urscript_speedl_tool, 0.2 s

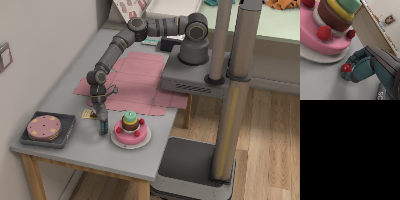R -176 1101 1189, 0 100 0, 18 0 -98, 21, tips 12 22 104, 18 56 105, 3 56 104. Base. Camera 1120, 1 62 78, 100 -1 0

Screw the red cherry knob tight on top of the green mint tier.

speedl(in_tool([0.016, 0.005, -0.117, 0.01, 0.00, -0.18]), a=5)
rq_move(235)
set_thumb([0.000, 0.000, 0.000])
set_index([0.000, 0.000, 0.000])
set_middle([0.000, 0.000, 0.000])
set_base([0.000, 0.000, 0.00])
